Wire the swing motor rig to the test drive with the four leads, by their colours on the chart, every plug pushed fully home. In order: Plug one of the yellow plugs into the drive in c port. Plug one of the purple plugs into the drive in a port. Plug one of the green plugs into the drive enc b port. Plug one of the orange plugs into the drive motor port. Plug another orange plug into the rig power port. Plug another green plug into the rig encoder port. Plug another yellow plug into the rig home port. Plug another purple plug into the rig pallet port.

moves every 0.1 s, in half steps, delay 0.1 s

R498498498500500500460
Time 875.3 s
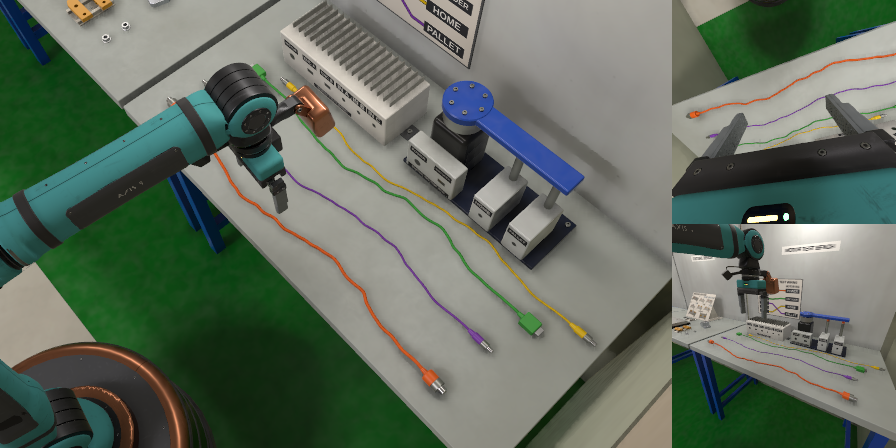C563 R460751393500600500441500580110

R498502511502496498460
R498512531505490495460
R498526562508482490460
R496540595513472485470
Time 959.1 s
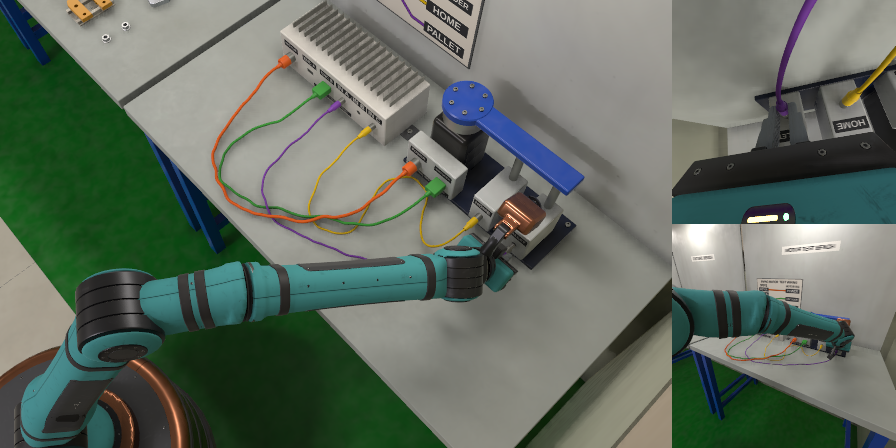C563 R574807385552571548432500574013

R513496516
R516496517
R518496519
R515498515
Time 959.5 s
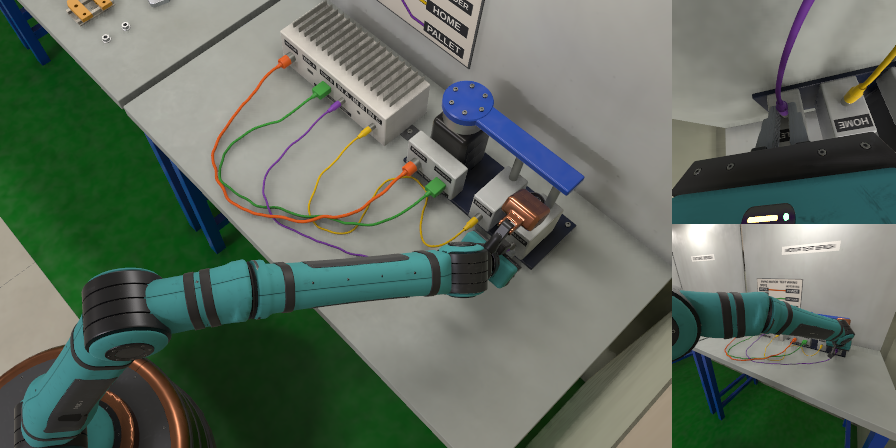C563 R575807387551572548432500573013

R513498514
R508496511
hold
hold
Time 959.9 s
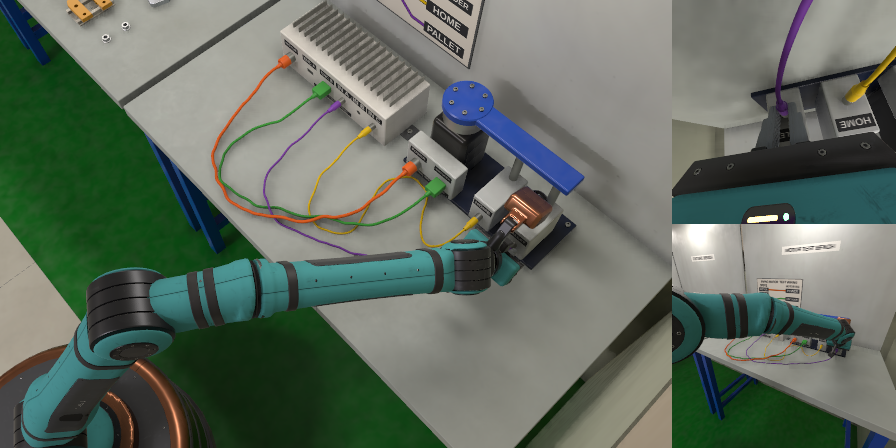C563 R576807387551572547432500573013

R503496504
R498496498
R495496497
hold
hold
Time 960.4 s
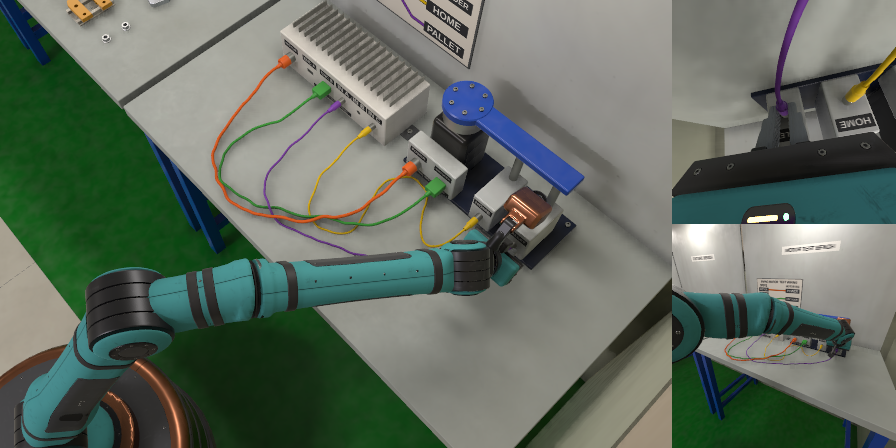C563 R576807387551571548432500573013

hold
hold
R496496501500500500514
hold
hold
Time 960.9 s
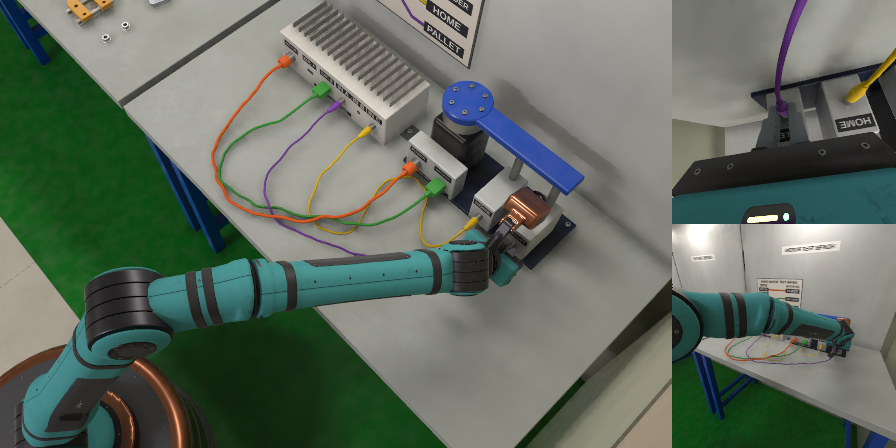C563 R576807387552571548432500574017

hold
R498496498
R490482492
R482462483500500500540
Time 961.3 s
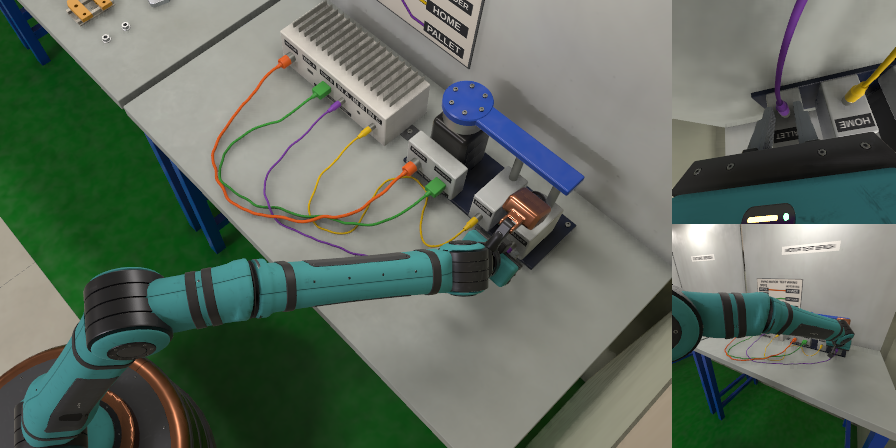C563 R576807387552571548432500574027

R468434472500500500540
R455414460500500500540
R443402450500500500540
R438398443500500500537
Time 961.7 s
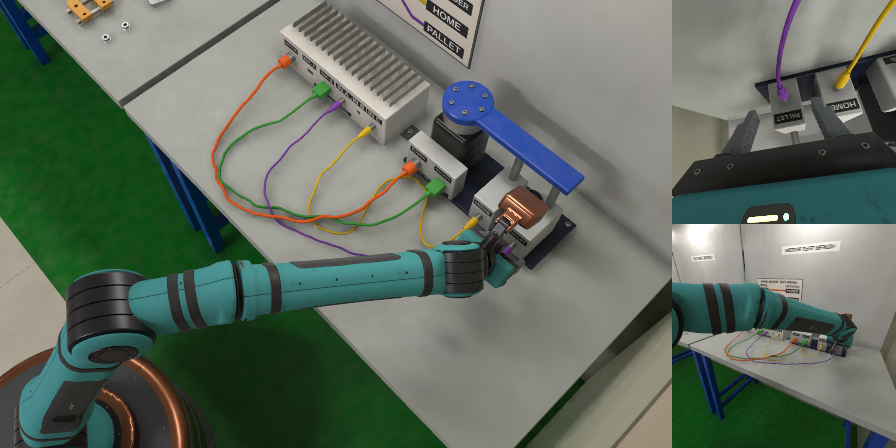C563 R571798383552571548432500574084

R433398440
R436402441
R441416448
R453432458
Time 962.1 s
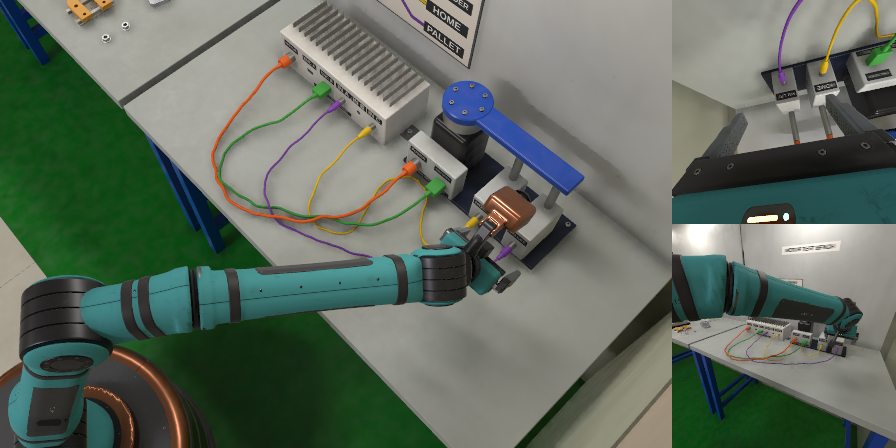C563 R561782373552571548432500574110

R468456474
R481474485
hold
hold
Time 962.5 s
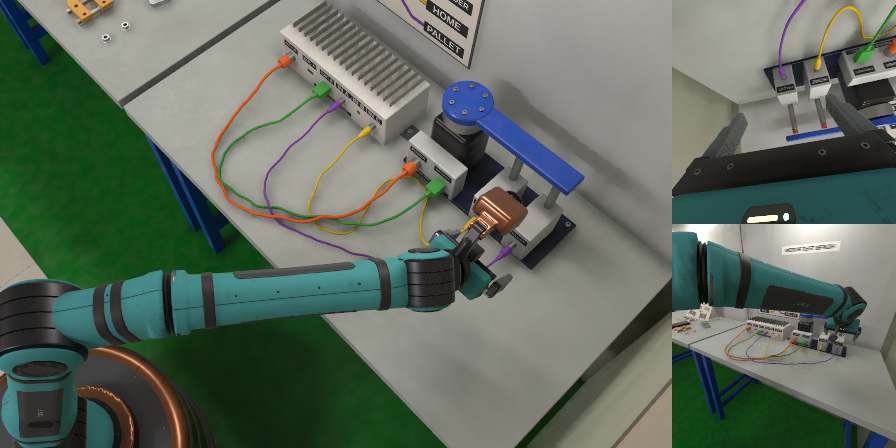C563 R556775369552571548432500574110

hold
hold
hold
hold
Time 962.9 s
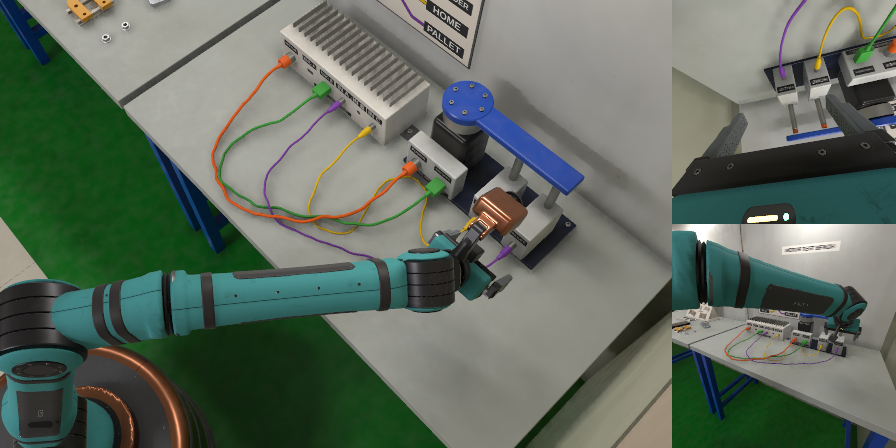C563 R556775369552571548432500574110

hold
hold
hold
hold
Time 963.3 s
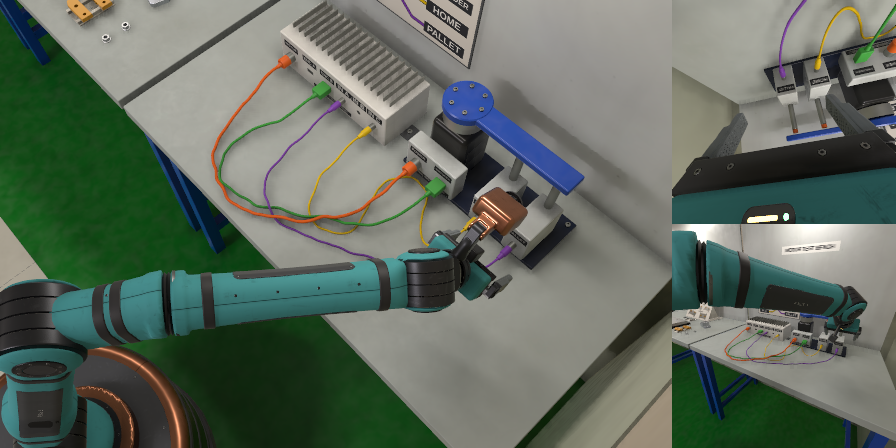C563 R556775369552571548432500574110

done
